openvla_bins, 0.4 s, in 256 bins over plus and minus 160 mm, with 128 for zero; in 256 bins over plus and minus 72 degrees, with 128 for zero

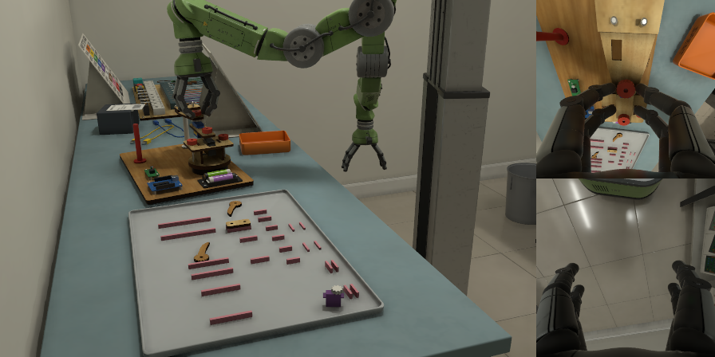R 363 -48 2084, 3 93 36, -100 5 -4, 126, tips 18 -74 147, 18 74 147, -18 74 147, -18 -74 147. L -181 -175 1424, 8 96 27, 91 -18 37, 26, tips 19 21 147, 18 -22 147, -18 -22 147, -18 21 147. Base. Camera 1314, -3 -93 -36

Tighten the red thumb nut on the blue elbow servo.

128 128 128 128 128 128 255 128 128 128 128 128 128 128 128 128 128 128 128 128 128 128 128 128 128 40 128 127 129 128 128 129 128 131 129 128 125 129 128 128 128
